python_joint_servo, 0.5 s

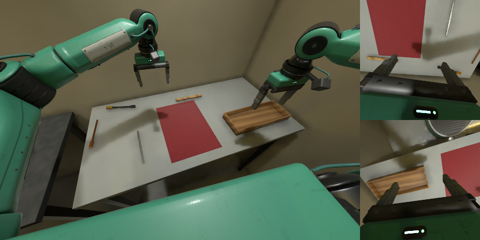R joints 7 108 5 127 111 -88 36, 389 -428 271, 0 0 -100, 0 100 0, 110. L joints 97 12 -80 78 -86 102 -113, 625 -13 276, 0 0 -100, 0 100 0, 110. Torso joints 647. Base. Head -13 50. Camera 130 -19 584, 63 -14 -77, -22 -97 0
right.servo_j([0.114, 1.886, 0.087, 2.212, 1.942, -1.542, 0.632])
right.gripper.move(0.110)
left.servo_j([1.689, 0.208, -1.403, 1.362, -1.497, 1.782, -1.971])
left.gripper.move(0.110)
torso.move(0.647)
base.move(0.000, 0.000, 0.000)
head.move(-0.224, 0.871)

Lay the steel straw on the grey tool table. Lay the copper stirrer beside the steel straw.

right.servo_j([0.165, 1.844, 0.026, 2.212, 1.929, -1.541, 0.660])
